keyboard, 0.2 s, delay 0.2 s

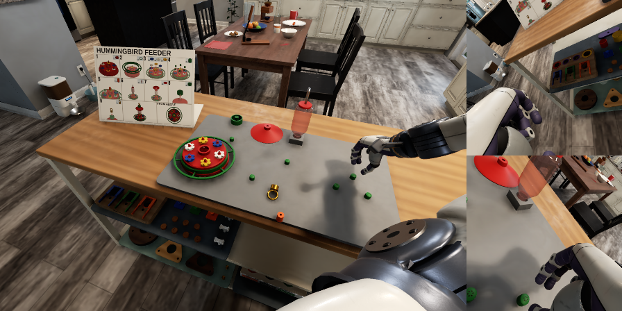R 386 475 455, 0 100 3, -13 -3 99, 26, tips 15 27 124, 23 67 125, 6 68 125, -10 40 66, -21 39 60. L -503 470 70, -1 100 9, 14 9 -99, 23, tips 17 -20 106, 16 -73 108, 6 -44 74, -10 -40 66, -21 -39 59. Base. Head -33 44. Camera 547, 0 69 73, 100 0 0

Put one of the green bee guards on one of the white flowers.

R> f12 z2
